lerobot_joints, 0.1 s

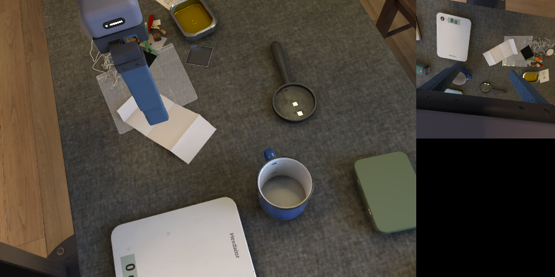R joints -9 16 109 0 56 9, 438 62 285, 0 0 -100, 0 100 0, 128. Torso joints 859. Camera 476 -261 694, 2 45 -89, 95 -28 -12
{"j1.pos": -9.3, "j2.pos": 15.6, "j3.pos": 108.9, "j4.pos": 0.0, "j5.pos": 55.5, "j6.pos": 9.3, "grip.pos": 100, "t1.pos": 858.8}

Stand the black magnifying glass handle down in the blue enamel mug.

{"j1.pos": -9.3, "j2.pos": 15.6, "j3.pos": 108.9, "j4.pos": 0.0, "j5.pos": 55.5, "j6.pos": 9.3, "grip.pos": 100, "t1.pos": 858.8}
